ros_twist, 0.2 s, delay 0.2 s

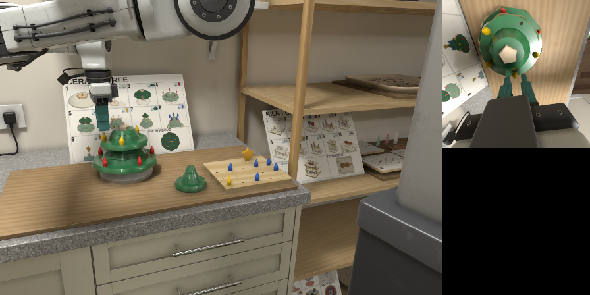R 825 71 171, 0 0 -100, -99 11 0, 22. Base. Camera -157 291 450, 80 -50 -34, -52 -85 2

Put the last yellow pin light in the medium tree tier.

twist: {linear: {x: -0.147, y: -0.159, z: -0.002}, angular: {x: 0.00, y: -0.01, z: -0.17}}
gripper: {position: 0.024}
cmd_vel: {linear: {x: 0.000, y: 0.000}, angular: {z: 0.00}}
